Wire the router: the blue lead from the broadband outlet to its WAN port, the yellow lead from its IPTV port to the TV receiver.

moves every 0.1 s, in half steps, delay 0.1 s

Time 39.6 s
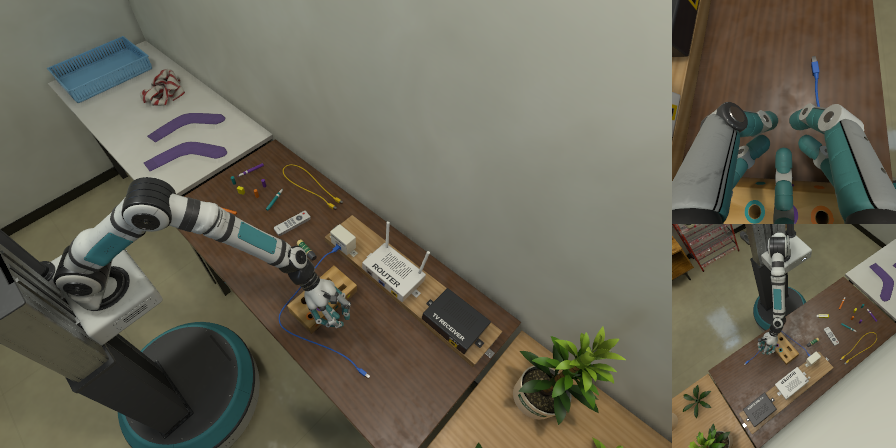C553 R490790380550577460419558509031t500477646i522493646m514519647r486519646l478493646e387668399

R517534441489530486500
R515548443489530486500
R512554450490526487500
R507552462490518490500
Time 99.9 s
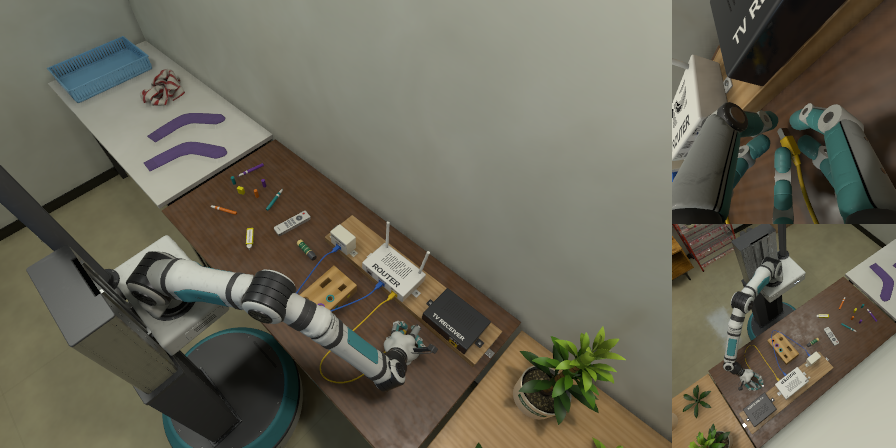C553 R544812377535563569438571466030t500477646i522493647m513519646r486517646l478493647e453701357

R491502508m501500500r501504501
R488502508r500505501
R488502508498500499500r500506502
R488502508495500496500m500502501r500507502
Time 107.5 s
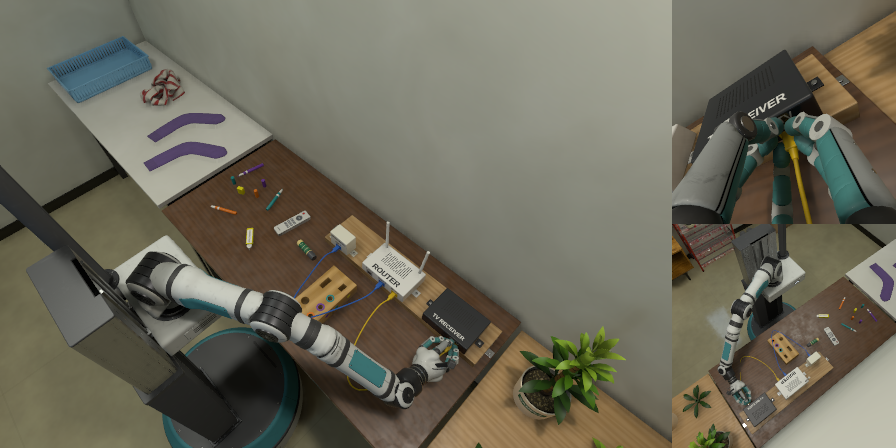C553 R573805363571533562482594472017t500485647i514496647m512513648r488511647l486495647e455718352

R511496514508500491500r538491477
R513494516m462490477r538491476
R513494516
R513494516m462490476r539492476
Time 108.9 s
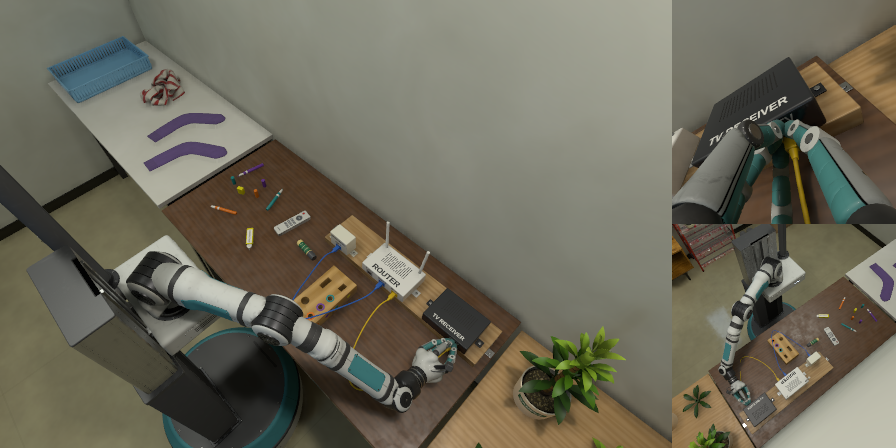C553 R573805363573526563487596476016t500490648i509499650m514514648r487512647l491498651e455722352

R496496499t500498498i500498499m497501498r503502499l500499499
Rt500489499i511494500m500504499r500506500l490495499
R495498496t500487498i514493496m501506498r499508499l485494496
R494498495t500489499i514494497r499507499
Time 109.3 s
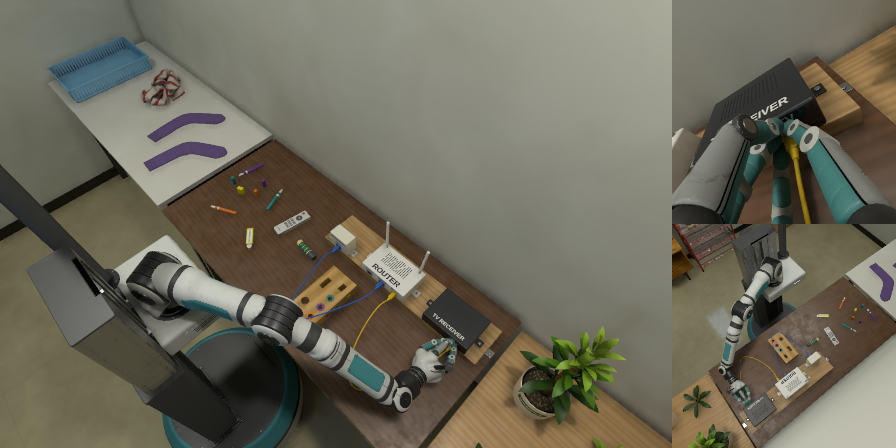C553 R573805363573526563487596476023t500484647i512497650m514516647r486515647l488497650e455722352

R493496496m500505500r499506500
R493494496m500502500
R492494494r500502500l498499500
R492494494r501500500
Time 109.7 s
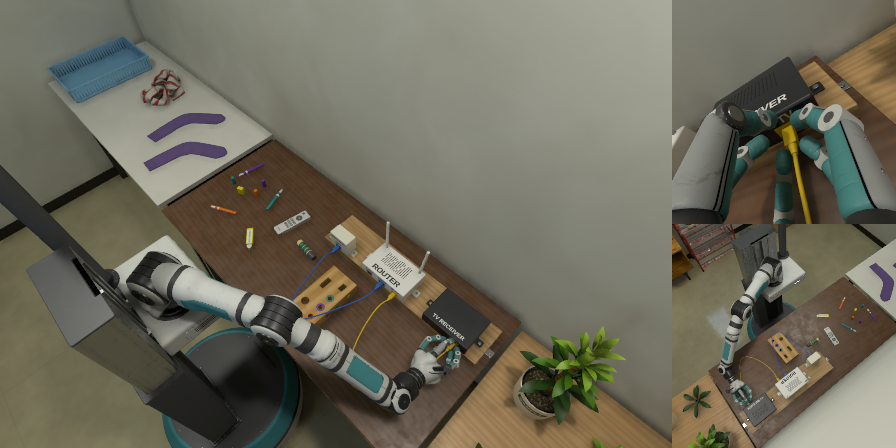C553 R572805362573526563487596476035t500475646i523492647m514521646r485521647l477493647e455722351

R489490491497500503500r500499500
R485486487494500508500r500499500
R478480482488500511500r500499500
R471478476485500516500
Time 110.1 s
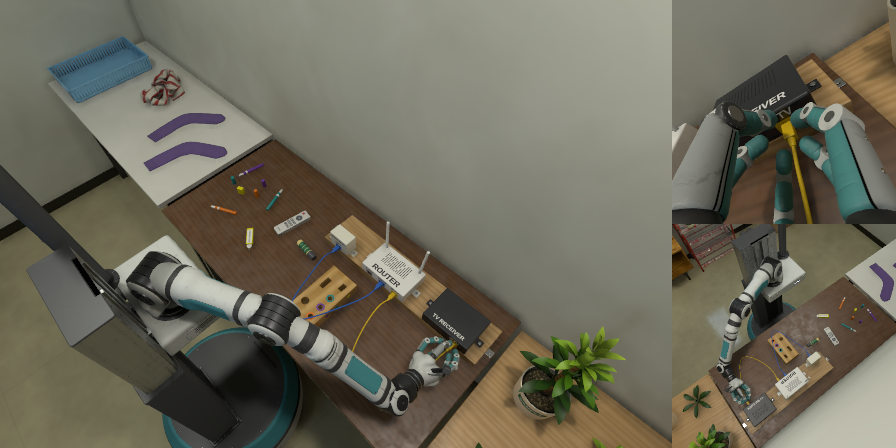C553 R569803359572531562483595473035t500475646i524492647m514521646r485521647l476492647e454718350

R463474470482498519500
R463476467483498517500
R476484478490500510500
hold
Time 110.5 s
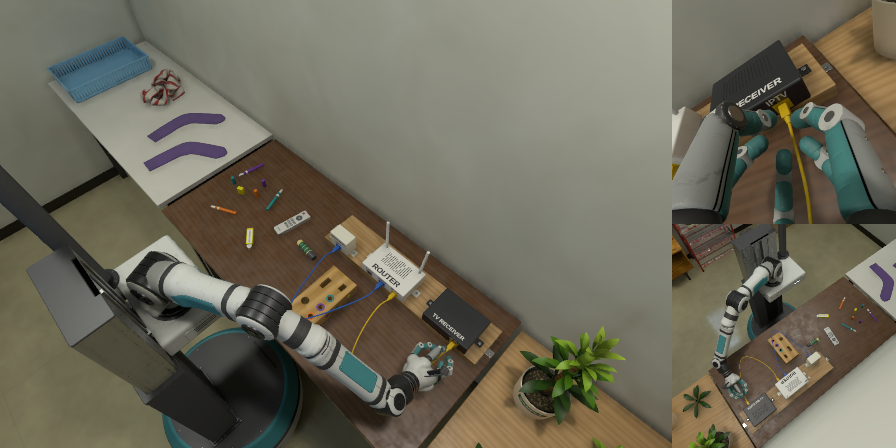C553 R563799353567546558473588462034t500475646i524492647m514521646r485520647l476492647e451704349

hold
hold
hold
R491466495498498509500t500499500i501500499l499500500
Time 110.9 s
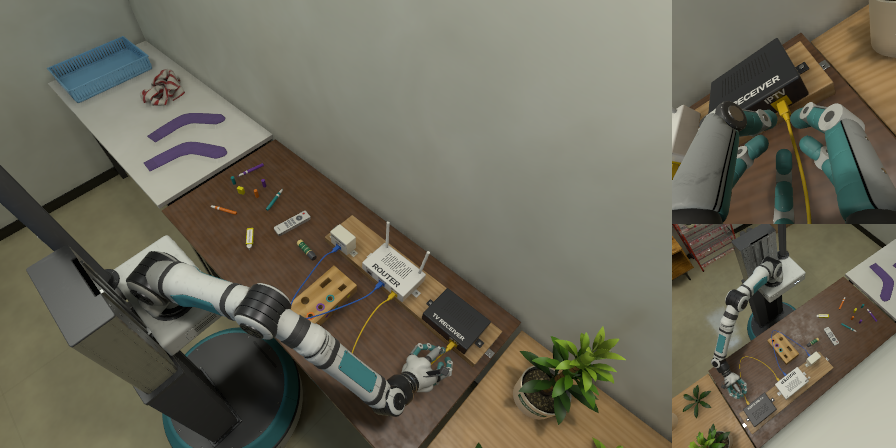C553 R562799353567547558472588462034t500475646i524492647m514521646r485520647l476492647e450703349

R482436488493496518500t500496500i504499499m503503500r498503500l496499500
R474418484487496525500t500492500i507498500m505506500r496506500l493498500
R467424486483498533500t500490500i510497500m506508500r494508500l490497500
R465428487481502533500t500489500i511497500m507509500r493509500l489496500
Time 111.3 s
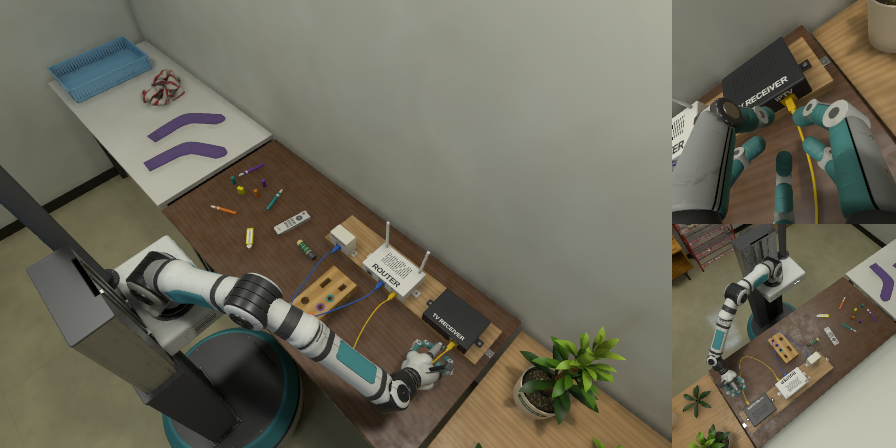C553 R558787350558559556461580456044t500469646i528491646m518524646r483524647l472491647e447692350

R460436488479504532500t500492500i509497500m505507500r494507500
R455438489478506531500l495498500
R452440489477508528500
R451444491479508522500
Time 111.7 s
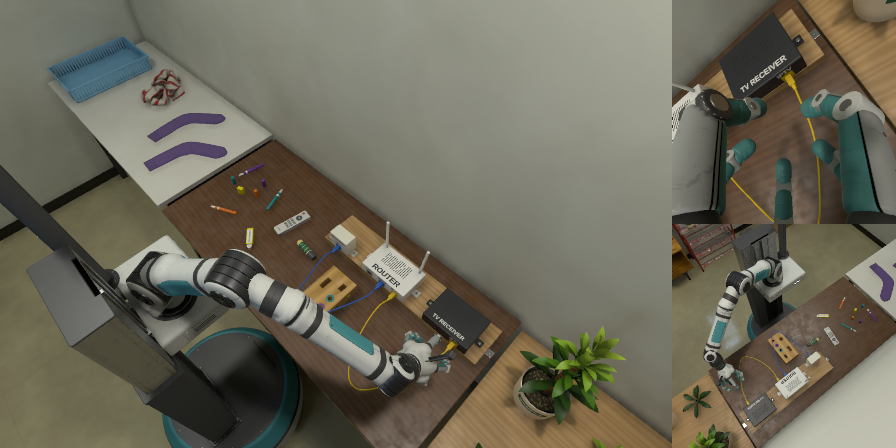C553 R549774347544579543442562447064t500460647i538488646m523532646r476532647l462488647e441677355

R457452493483508517500r500501500
R473470496490504510500
hold
hold
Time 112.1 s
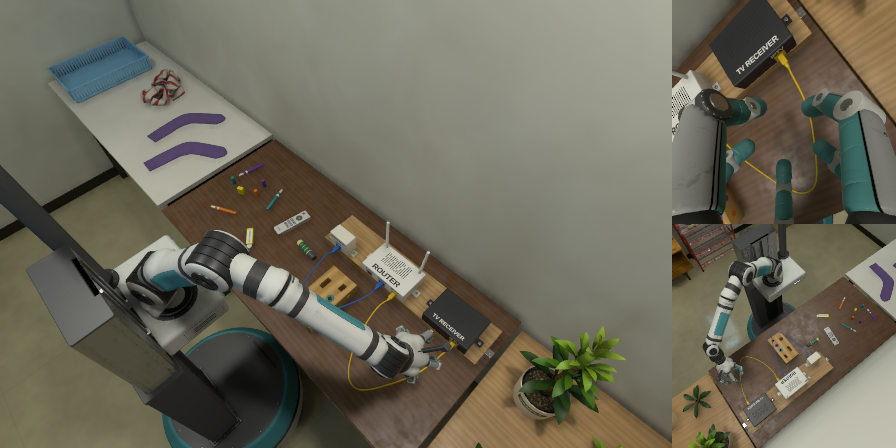C553 R542766345538587533434550444065t500460647i539487646m524532646r476533647l462488647e434666359

hold
hold
hold
hold
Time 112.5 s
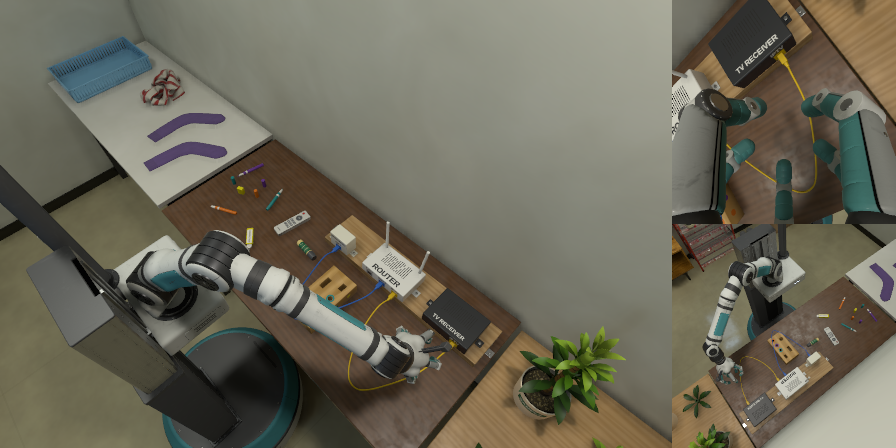C553 R542767345538587533434550444065t500460647i539487646m524532646r476533647l462488647e434667359

hold
hold
hold
hold
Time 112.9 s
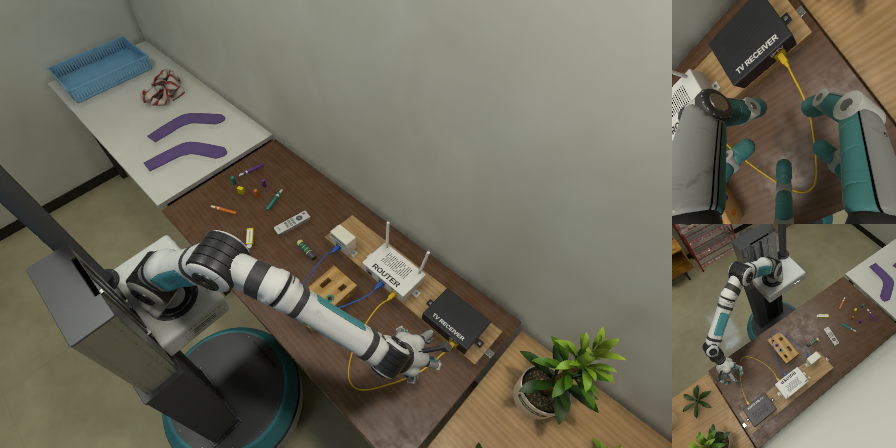C553 R542767345538587533434550444065t500460647i539487646m524532646r476533647l462488647e434667359

done
